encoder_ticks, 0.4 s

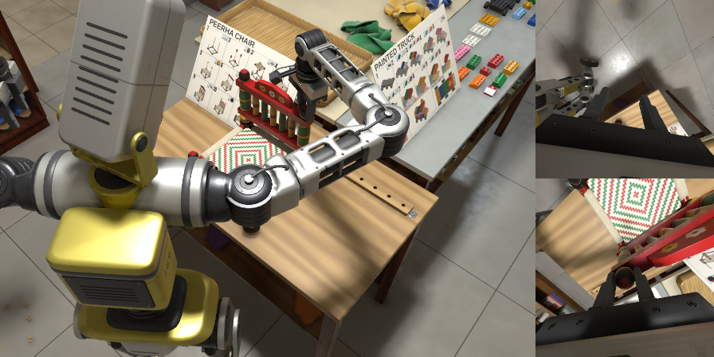R joints 96 60 -93 95 93 -92 -87, 462 -325 1029, 0 -1 -100, 85 53 0, 31. L joints 130 83 -117 115 -80 99 -54, 350 379 1079, 0 0 -100, 100 6 0, 54. Torso joints 454. Base. Camera -456 -288 1899, 62 4 -78, 7 -100 0
3145,2733,989,3127,3108,997,1053,31,3527,2989,718,3360,1137,3177,1428,54,454,0,0,2048

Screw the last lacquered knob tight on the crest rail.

3137,2733,995,3126,3105,996,1626,0,3524,2991,716,3362,1134,3172,1428,54,457,0,0,2048
